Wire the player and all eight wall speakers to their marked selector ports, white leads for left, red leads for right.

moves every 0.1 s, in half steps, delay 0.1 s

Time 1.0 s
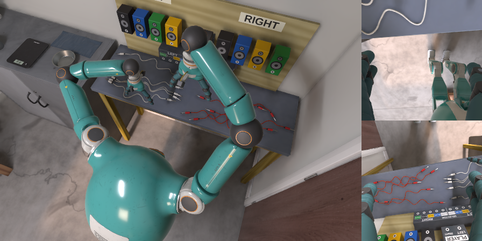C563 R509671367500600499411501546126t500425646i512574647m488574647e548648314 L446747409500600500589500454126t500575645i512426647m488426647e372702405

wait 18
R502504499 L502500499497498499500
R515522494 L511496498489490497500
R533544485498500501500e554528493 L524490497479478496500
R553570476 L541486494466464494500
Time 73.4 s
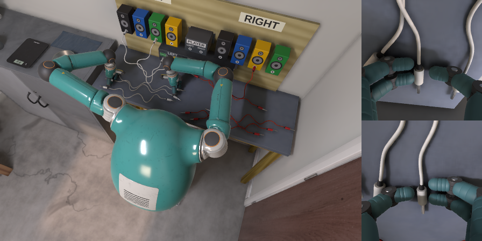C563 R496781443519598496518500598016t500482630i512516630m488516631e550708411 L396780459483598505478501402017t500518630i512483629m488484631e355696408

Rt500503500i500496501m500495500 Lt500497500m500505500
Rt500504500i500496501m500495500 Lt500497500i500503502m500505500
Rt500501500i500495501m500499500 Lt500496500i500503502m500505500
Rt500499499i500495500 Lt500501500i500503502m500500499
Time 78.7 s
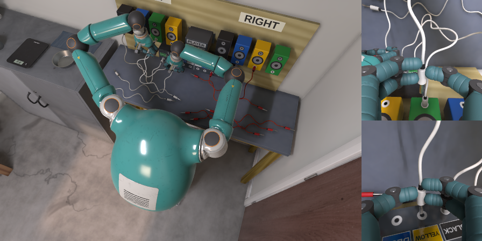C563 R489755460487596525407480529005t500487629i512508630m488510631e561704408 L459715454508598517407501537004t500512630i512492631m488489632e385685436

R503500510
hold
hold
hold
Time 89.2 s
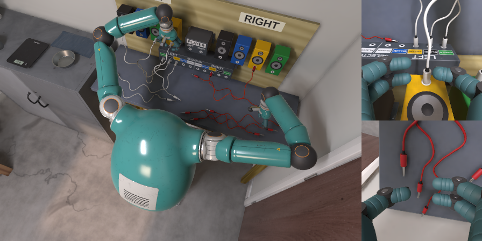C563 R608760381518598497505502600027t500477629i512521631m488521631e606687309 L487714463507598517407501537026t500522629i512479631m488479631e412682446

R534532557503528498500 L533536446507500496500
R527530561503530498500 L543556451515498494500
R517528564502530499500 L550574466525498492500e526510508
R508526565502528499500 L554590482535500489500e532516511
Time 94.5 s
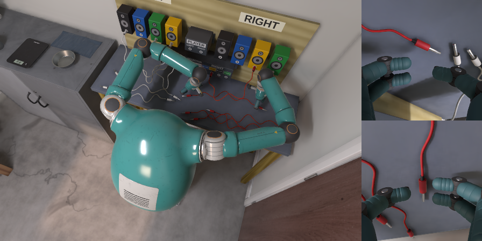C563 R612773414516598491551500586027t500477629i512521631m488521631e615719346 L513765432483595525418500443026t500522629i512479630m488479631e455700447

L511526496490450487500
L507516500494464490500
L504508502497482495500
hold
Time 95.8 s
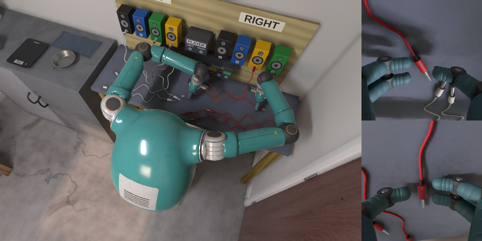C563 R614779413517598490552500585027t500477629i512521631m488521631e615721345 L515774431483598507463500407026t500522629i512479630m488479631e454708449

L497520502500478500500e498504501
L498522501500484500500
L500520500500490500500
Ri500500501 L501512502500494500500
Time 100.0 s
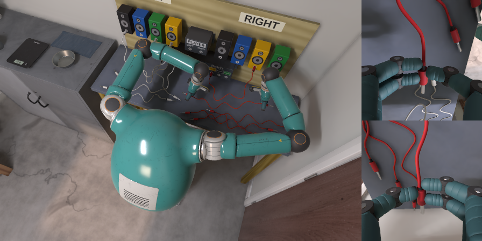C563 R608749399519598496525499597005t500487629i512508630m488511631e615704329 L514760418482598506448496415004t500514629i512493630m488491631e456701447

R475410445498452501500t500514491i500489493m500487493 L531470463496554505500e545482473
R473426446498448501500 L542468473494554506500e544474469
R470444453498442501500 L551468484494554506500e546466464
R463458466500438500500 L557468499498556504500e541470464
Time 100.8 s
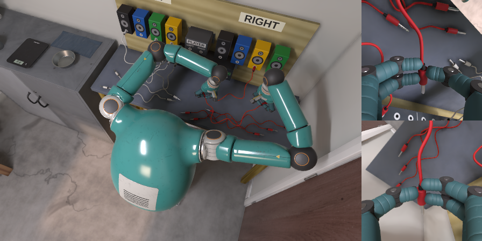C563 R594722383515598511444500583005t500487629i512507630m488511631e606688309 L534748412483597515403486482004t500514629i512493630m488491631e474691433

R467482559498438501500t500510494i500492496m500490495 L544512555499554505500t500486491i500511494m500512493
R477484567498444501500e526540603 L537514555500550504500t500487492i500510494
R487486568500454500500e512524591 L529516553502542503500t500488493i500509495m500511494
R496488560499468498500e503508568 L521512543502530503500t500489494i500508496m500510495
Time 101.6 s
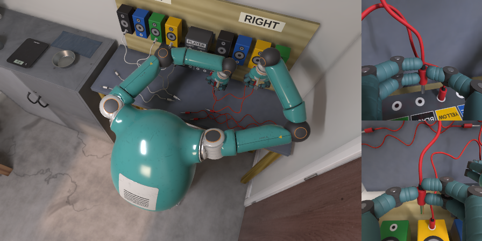C563 R587717405506599516405500532005t500487629i512508631m488511631e613697339 L548753432488597523409480536004t500513630i512493631m488491631e481696430

R501498502502500499500
hold
hold
L502500508
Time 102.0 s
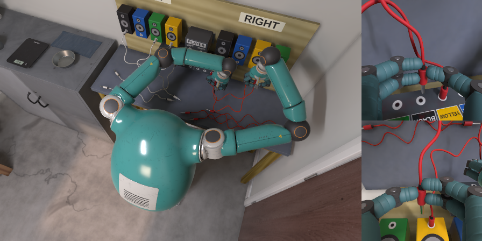C563 R587716406506598516405501532005t500487629i512508631m488511631e613696339 L548753432489596524409480537004t500513630i512493631m488491632e481696430

L506500515500502500500
L508502518498504501500
L509502523498504501500
L508502521500504500500
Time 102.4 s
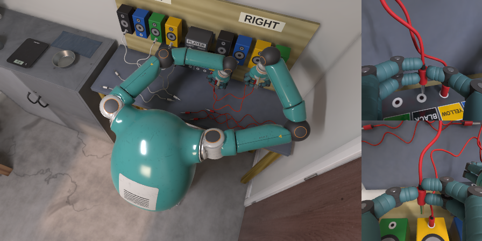C563 R587716406506598516405500532005t500487629i512508631m488511631e613696339 L549753435489596524410480538004t500513630i512493631m488491632e481697429

L507502516
L505500513
L503500510
hold
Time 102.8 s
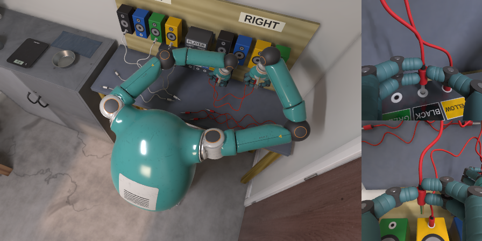C563 R587716406506598516405500532005t500487629i512508631m488511631e613696339 L551753439489596524410480540004t500513630i512493631m488491632e482698428

hold
hold
L501500506
L505500513
L507500519
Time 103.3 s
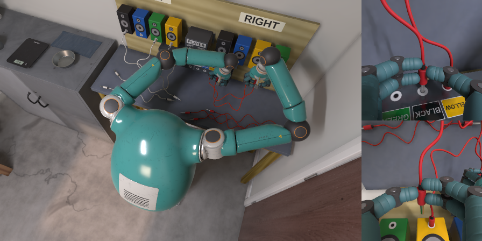C563 R587716406506598516405500532005t500487629i512508631m488511631e613696339 L551753440489596524410480540004t500513630i512493631m488491632e483698428

L508500525t500488493i500509495m500511494
L511500531t500487492i500510494m500512493
L509500532t500486491i500511493m500513492
L507500528t500485490i500512493
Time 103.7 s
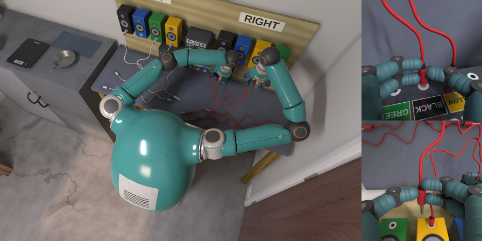C563 R587716406506598517405501532005t500487629i512508631m488511631e613696339 L553753444489597524411480540004t500514630i512493631m488491632e485700426

L504500519
R502502503 L503500517m500513492
L503500512
L500500507
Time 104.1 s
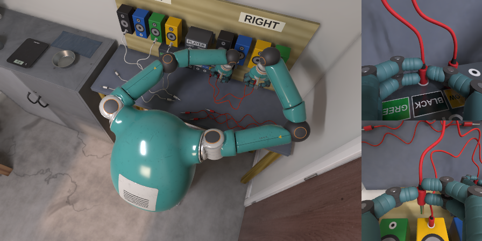C563 R587716406506598517405501532005t500487629i512508631m488511631e613696339 L554753445489597524411480540004t500513630i512493630m488491631e486700425

L499500503
hold
hold
hold
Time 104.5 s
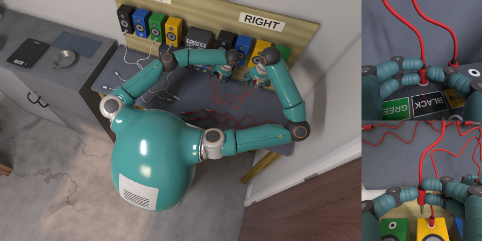C563 R587716406506598516405500532005t500487629i512508631m488511631e613696339 L553753445489596524410480540004t500513630i512493630m488491631e485700426

L499500503t500487491i500509494m500511493
Lt500495496i500500498m500502497
Lt500505500i500490500m500492499
L498500501t500509500i500486500m500490499
L500496500t500510501i500487501m500488500
L501490495m500492500
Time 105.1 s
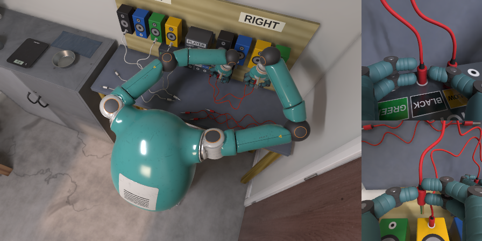C563 R587716406506598516405500532005t500487629i512508631m488511631e613696339 L553753445489596524410480540017t500519630i512484630m488484630e485700426

L500482488500498500500t500502500i500497500m500496500
L494476482m500499500
R497500502 L484472472499492498500e484470507
R492500502 L472470461498484497500e471468517
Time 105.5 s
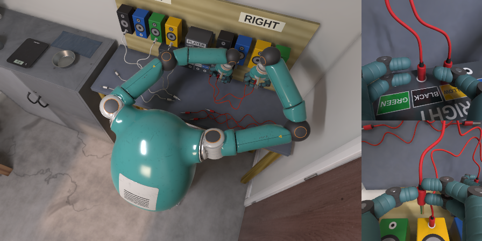C563 R587716406506598516405500532005t500487629i512508631m488511631e613696339 L552749442489596524410480538027t500523630i512479630m488479630e484698426

R481500507e498492508 L454472446499474494500e458470532
R468502512e496494521 L436480436498464492500e446474542
R447500520e491486536 L421480433498456489500e434470542
R429504528e485478549 L408488431498450489500e431472541
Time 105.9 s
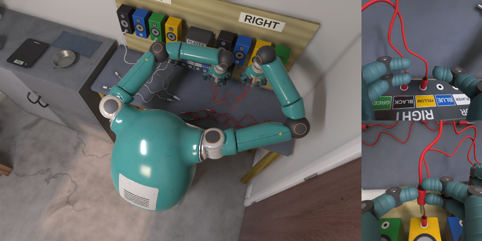C563 R582717409506598516405500532005t500487629i512508631m488511631e612695341 L541743430490597521403486517026t500522630i512479630m488479630e475691432

R414502535e479476563 L401490431500448488500
R404506543e472476577 L402494433500448488500
R403508548e465476581 L409500440501454490500
R408508552e457478584 L418502451502460492500
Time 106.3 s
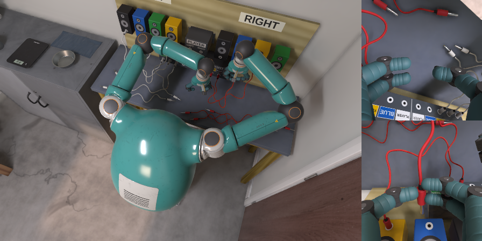C563 R562718417507598516405501532005t500487629i512508631m488511631e608690356 L520742415492598518402495480026t500522630i512479630m488479630e460685440

R419508555e453476574 L434502463501468495500
R435508555e457480561 L453502472500478496500
R457508549t500511493i500491495m500490494e467490545 L471502482499486498500
R477508539t500510494 L485500490
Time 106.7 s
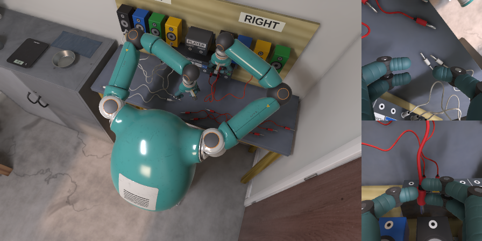C563 R546720429507598516405501532005t500487629i512508631m488511631e598685372 L506742408493598518408501460026t500522630i512479630m488479630e451681442

R490504527 L494500494
R498502515 L499500498500500500500
R500502507
hold
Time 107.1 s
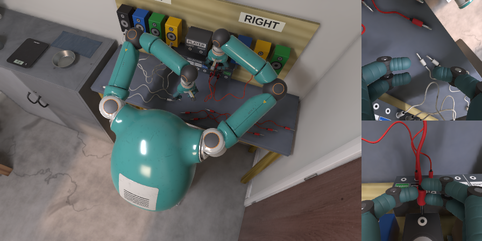C563 R544721434507598516405501532005t500487629i512507631m488511631e594685377 L505742407492598517409500458026t500522630i512479630m488479630e450681442

hold
hold
R503500505
R505500513
R508500521498502501500
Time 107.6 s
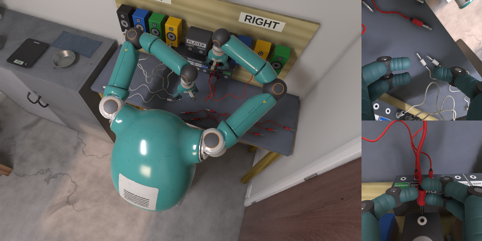C563 R544721435506598517405501532005t500487629i512507631m488511631e594685378 L505742407492598517409500458026t500522630i512479630m488479630e450681442

R510500524
R509500523
R506500518
R504500511
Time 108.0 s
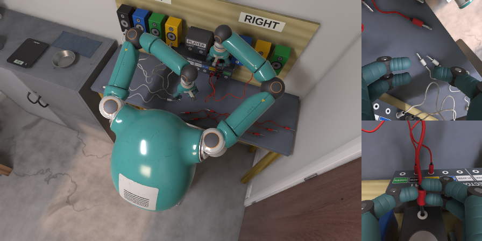C563 R546721440506599516406501533005t500487629i512507631m488511631e593686380 L505742407492598517409500458026t500522630i512479630m488479630e450681442

R502500508
R501500506
hold
hold
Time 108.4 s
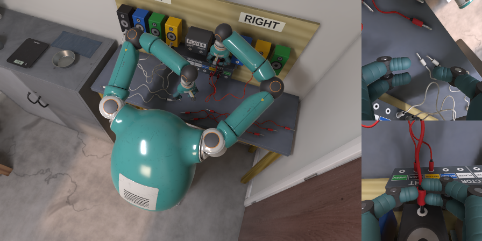C563 R547721442506599516406501533005t500487629i512507631m488511631e592686381 L505742407492598517409500458026t500522630i512479630m488479630e450681442

hold
R503498505
R504498511
R507500519
R509500527
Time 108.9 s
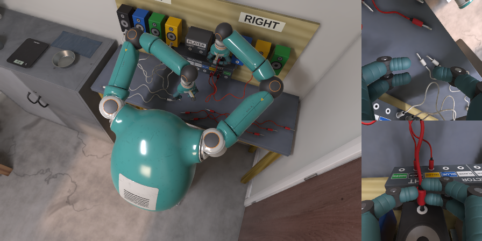C563 R547721443506599516405501533005t500487629i512507630m488511631e592686381 L505742407492598517409500458026t500522630i512479630m488479630e450681442

R510500529t500512493i500490495m500489494
R512500528t500513492i500489494m500488493
R510500524t500515490i500488493m500487492
R507500519
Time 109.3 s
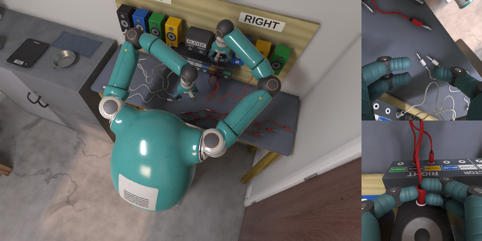C563 R549721447506599515405501532005t500487630i512507631m488510631e590687383 L505742407492598518409500458026t500522630i512479630m488479630e450681442

R505500513
R505500509t500515490
R502500503
R502500499
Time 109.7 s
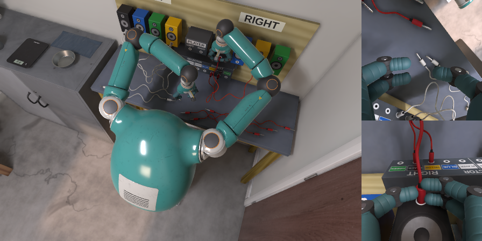C563 R549721448506599516405501533005t500487630i512507630m488510631e590687384 L505742407492598518409500458026t500522630i512479630m488479630e450681442

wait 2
R500500500
hold
Rt500513491i500490494m500488493
Rt500508494i500495496m500493495
R501500497t500499498i500506499m500503498
Rt500492499i500510499m500510499
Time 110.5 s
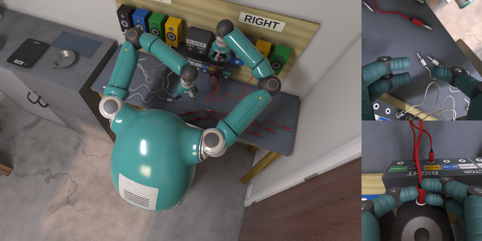C563 R549721447506599516406501533005t500487630i512507630m488510631e590687383 L505742407492598517409500458026t500522630i512479630m488479630e450681442

Rt500490500i500512500m500511499
R499496498t500491501i500511501
R498490497t500496501i500507501m500504501
R501482490
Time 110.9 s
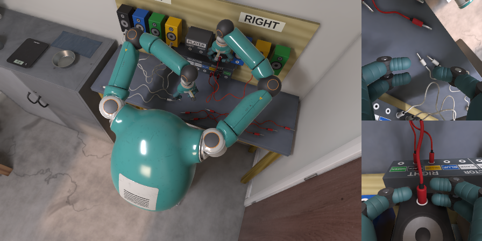C563 R549720447506599516406501533025t500478629i512519630m488521630e591687383 L505742407492598517409500458026t500522630i512479630m488479630e450681442

R506476483i500501500e505478481
R518472468500504500500e514470464 L507500496500496500500
R533470455500508500500e523472452 L514502489500492500500
R550474440500516500500e536484439 L530508480500484500500
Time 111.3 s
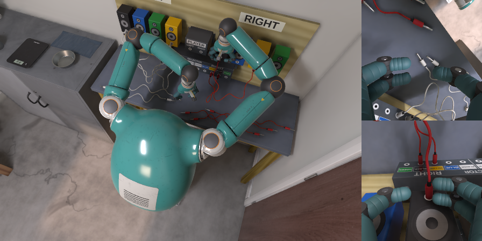C563 R552715442507599516406501535027t500477630i512521630m488521631e592683379 L506743407492598517410500456026t500522630i512479630m488479630e450681442

R567480428500526500500e543494431 L546512472500474500500
R580492423500534500500e546504421 L565524461500464500500
R589502422500540500500e546510412 L580538455500454500500
R594510423500544500500e542512406 L590550456500448500500
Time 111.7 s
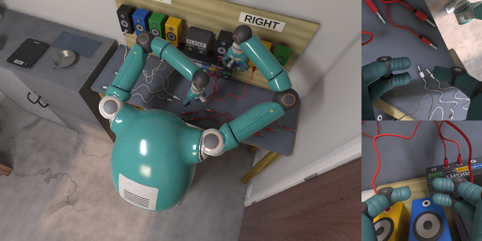C563 R567711426510598515416501554027t500477630i512521630m488521631e601681363 L517747399488598515422500437026t500522630i512479630m488479630e462681437

R596518427500544500500 L594560463499446498500
R598524430498544501500 L593568480501448497500
R598530435497544499500 L588570499501454497500
R598536437499544498500 L575564521502468499500
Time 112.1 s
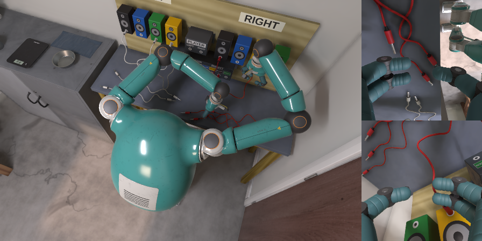C563 R588716410514598511438500579027t500477630i512521630m488521631e609685343 L537760393483598509453500412026t500522630i512479630m488479630e481689425

R595542441500544500500 L559552537500480500500
R594552447500542500500 L540536544499490498500
R590564451499542498500 L524522544501496497500
R585574454499542498500 L512512532
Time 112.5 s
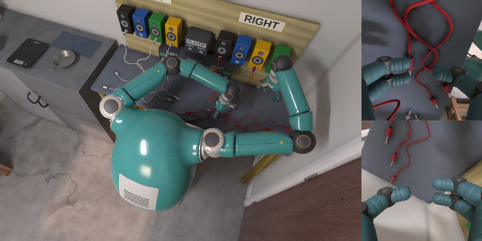C563 R609726397517598505467501594027t500477630i512521630m488521631e611691325 L549770400482598506465500406026t500522630i512479630m488479630e490699420

R580580459501540497500 L504506519
R580584462501540497500
R577588466500542500500
R570590470500542500500 L501500502
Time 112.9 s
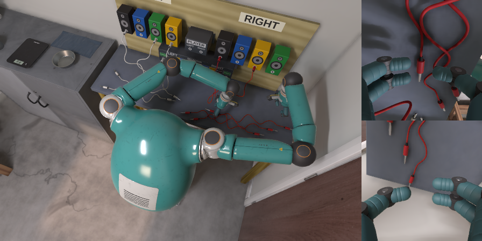C563 R627744387519598499498501600027t500477630i512521630m488521631e610694314 L550771403483598507465500406026t500522630i512479630m488479630e490701421

R563590477500540500500
R552586481500534500500
R538578486501528497500
R526562494501520497500
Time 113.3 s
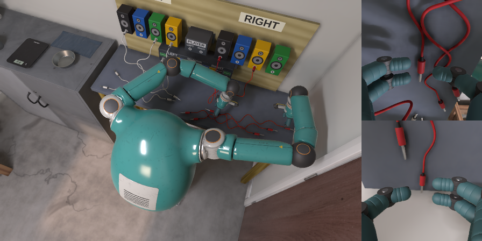C563 R640764381517598493527502596027t500477630i512521630m488521631e610695313 L550771404483598507465500406026t500522630i512479630m488479630e490701421

R517544497500512500500
R509528499
R504516500
hold
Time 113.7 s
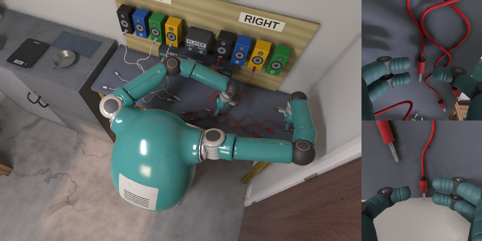C563 R643773381517598492534502594027t500477630i512521630m488521631e611697316 L550771404483598507465500406026t500522630i512479630m488479630e490701421

hold
hold
hold
R505510501 L494510501500502500500
R512522500500502500500 L489522504e493502509
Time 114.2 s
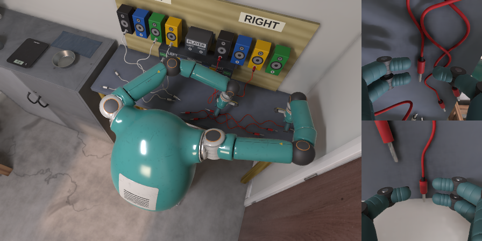C563 R644773381517598492534501594027t500477630i512521630m488521631e612697316 L550771404483598507465500406026t500522630i512479630m488479630e490701421

R512532500 L489532504498502501500
R510534501 L490534503498504501500
R506530499502500499500 L494530501
R502518499 L498518501
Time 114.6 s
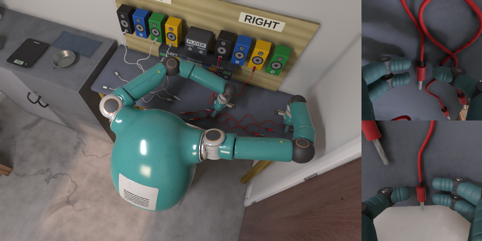C563 R646780381517598492535501594027t500477630i512521630m488521631e612698318 L548778405483598507463500407026t500522630i512479630m488479630e489704423

R500508500 L499510498
hold
Ri500500501 Li500500501
hold
Rt500505500i500497502m500495500 Lt500496501i500503501m500504500
Ri500496502 Li500504501m500505500
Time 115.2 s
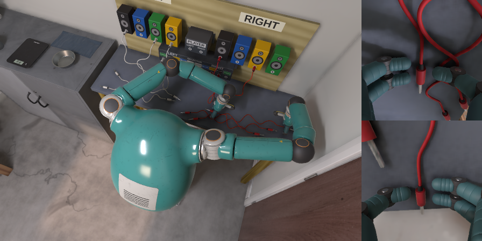C563 R646781381518598493535500594027t500477630i512521629m488521631e612698318 L548779404483598506463500407026t500522629i512479630m488479630e489705423

Rt500505500i500496501m500494500 Li500504501m500505500
Rt500503500i500496501m500494500 Lt500502500i500505500m500505500
Rt500503500i500495501m500494500 Lt500502500i500505500m500505500
Rm500494500 Li500505500m500505500
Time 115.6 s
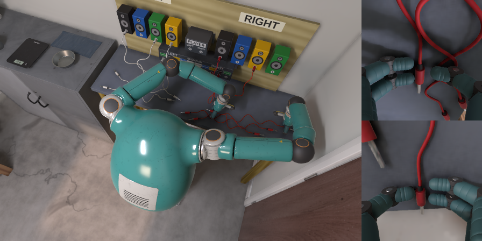C563 R646781381518598493535500594016t500483630i512517630m488515631e612698318 L548779404483598506463499407019t500520629i512483630m488484630e489705423

Rt500503500i500496501m500494500 Li500504501m500505500
Rt500504500i500496501m500494500 Li500504501m500505500
Rt500499499i500496500m500500499 Li500504501m500505500
Ri500496500 Li500504501m500505500
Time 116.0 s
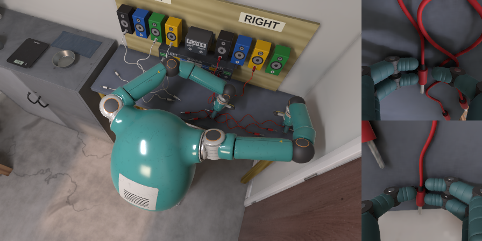C563 R646781381518598493535500594009t500485630i512512630m488510632e612698318 L548779405483598506463500407015t500521629i512488630m488489631e489705423

Ri500496500 Li500504501m500505500
Ri500496501 Li500504501m500505500
Ri500496501 Li500505501m500505500
Ri500496501 Lm500505500
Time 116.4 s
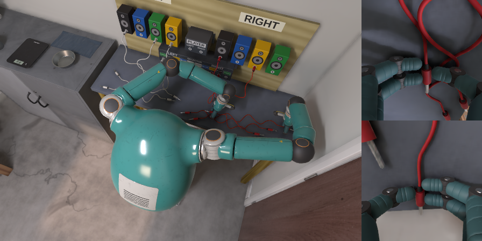C563 R646781381518598493535500594009t500483629i512508630m488511630e612698318 L548779405483598506463500407010t500521629i512493630m488495631e488705423

Ri500496500 Li500505501m500501500
Ri500495500 Lt500498500i500502500m500501499
Rt500502500i500500501 Lt500491498i500504498m500504497
Rt500508497i500497498m500496498 Lt500485494i500507495m500509494
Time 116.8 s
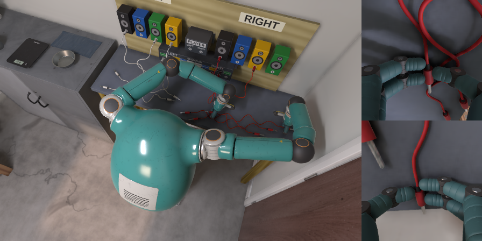C563 R646781381518598493535500594008t500483629i512505630m488511630e612698318 L548779405483598507463500407007t500522629i512497631m488497631e488705423

Rt500513494i500493496m500491496 Lt500482492i500510493m500512492
Rt500516491i500490493m500488493 L501504502m500513492
Lt500483492i500510494
R502498499i500489494 L502498503m500514491
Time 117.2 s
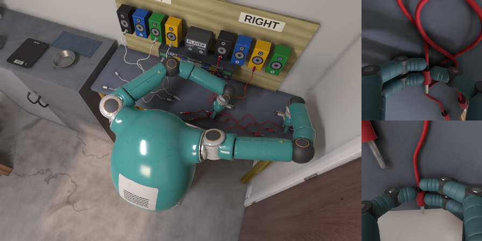C563 R646781381518598493535500594005t500486629i512505630m488510630e612698318 L548779404483598506463499407004t500519629i512498630m488496632e489705423

R501492497 L501492502
R498480497500498500500t500513493m500489494 L500478500
R491468493500494500500t500510494i500491495m500491496 L500464496t500486493i500509495m500513492
R483458487500486500500 L499446491t500487493
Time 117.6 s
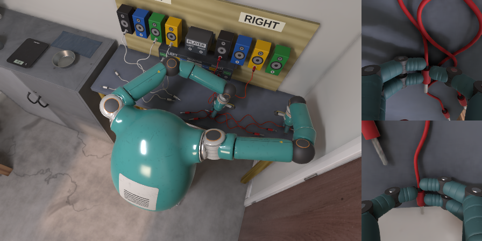C563 R646779380518598493534501594004t500486629i512505631m488510630e612698317 L548777404483598507463500407004t500518630i512497631m488496632e488704423

R476448484500478500500t500511494 L499430487500502500500e497454490
R464438486500466500500 L501416486500508500500m500513492
R453432488500456500500e484494454 L505410485498518501500
R446424495500448500500 L508408490495534503500
